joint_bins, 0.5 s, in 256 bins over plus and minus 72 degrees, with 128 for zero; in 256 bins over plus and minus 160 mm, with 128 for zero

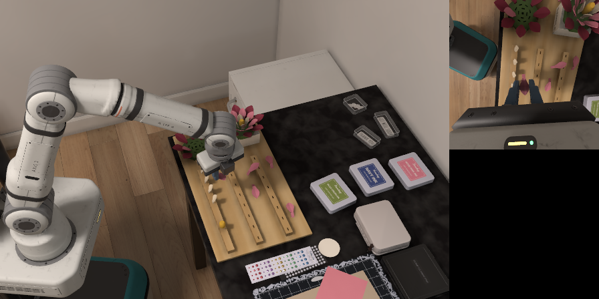R joints -12 17 103 14 60 59, 531 144 109, -4 20 -98, 82 57 8, 20. Torso joints 290. Base. Camera 642 -741 1258, -7 64 -76, 100 9 -2

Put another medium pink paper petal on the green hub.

83 126 136 75 118 188 40 128 128 128 128
